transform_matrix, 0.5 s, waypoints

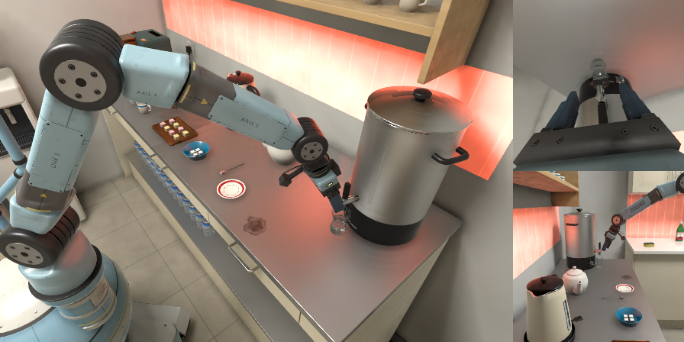R 884 192 1011, 38 17 -91, -42 91 -1, 72. Camera 765 -447 1608, -10 77 -63, 99 12 -1
matrix: -0.824 -0.419 0.382 0.884 -0.385 0.908 0.167 0.192 -0.416 -0.010 -0.909 1.011; gripper: 0.072

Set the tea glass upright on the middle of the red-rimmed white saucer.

matrix: -0.553 -0.295 0.779 0.868 -0.169 0.955 0.242 0.195 -0.816 0.002 -0.578 0.921
